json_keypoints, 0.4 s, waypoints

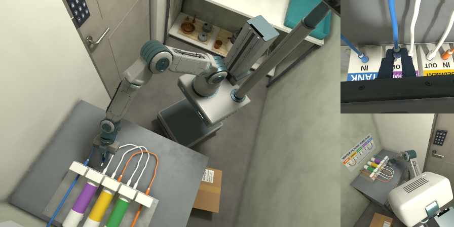R 743 81 61, 51 39 -77, -62 78 -2, 12. Base. Camera 598 305 1004, -27 -26 -93, -85 52 10
{"arm": {"points": [682.2, 35.0, 153.1, 753.1, 68.8, 61.0, 732.9, 94.1, 60.4]}, "base": [0.0, 0.0, 0.000]}

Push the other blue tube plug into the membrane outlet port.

{"arm": {"points": [699.8, 44.3, 142.9, 769.8, 77.4, 50.7, 758.4, 93.9, 50.2]}, "base": [-0.2, 0.0, 0.000]}
